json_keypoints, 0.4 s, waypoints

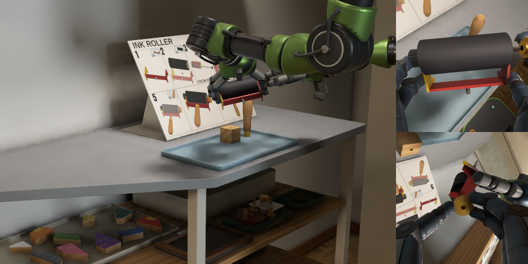R 502 -39 180, 61 77 -20, -66 63 41, 17, tips 0 -17 145, 12 16 146, -12 16 146. L 536 54 155, 38 -54 -75, -73 -67 11, 111, tips 0 69 146, 12 -68 147, -12 -52 147. Base. Camera -484 1368 473, 64 -73 -25, -75 -66 1
{"right": {"points": [429.6, -130.9, 204.3, 514.3, -50.0, 172.6, 490.2, -27.1, 187.7], "thumb": [0.0, -17.4, 144.7], "index": [11.5, 16.4, 146.2], "middle": [-11.5, 16.1, 145.9]}, "left": {"points": [490.6, 118.8, 245.1, 488.5, 9.5, 162.9, 584.4, 97.8, 147.8], "thumb": [0.0, 68.6, 145.9], "index": [11.5, -67.8, 146.7], "middle": [-11.5, -51.7, 146.6]}, "base": [0.0, 0.0, 0.000]}

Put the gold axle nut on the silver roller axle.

{"right": {"points": [435.3, -123.0, 202.1, 515.2, -37.5, 173.5, 500.7, -23.8, 182.5], "thumb": [0.0, -8.0, 141.5], "index": [11.5, 8.6, 143.5], "middle": [-11.5, 6.6, 142.3]}, "left": {"points": [490.4, 119.1, 245.7, 493.8, 14.7, 162.8, 578.9, 93.0, 149.4], "thumb": [0.0, 43.6, 149.9], "index": [11.5, -45.1, 150.2], "middle": [-11.5, -29.2, 145.6]}, "base": [0.0, 0.1, 0.000]}
